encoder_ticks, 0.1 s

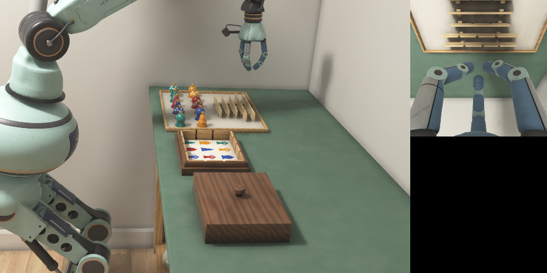R joints -20 45 52 -5 71 -39, 606 220 172, 5 0 -100, 50 87 2, 17, tips 0 -16 146, 14 8 146, -14 8 146. Torso joints 204. Base. Camera 186 -1569 660, 14 91 -38, 99 -13 7
1819,2558,2638,1995,2859,1607,17,0,-16,146,14,8,146,-14,8,146,204,0,0,2048

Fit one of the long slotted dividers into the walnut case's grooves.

1820,2587,2683,1990,2777,1613,17,0,-16,146,14,8,147,-14,8,147,204,0,0,2048
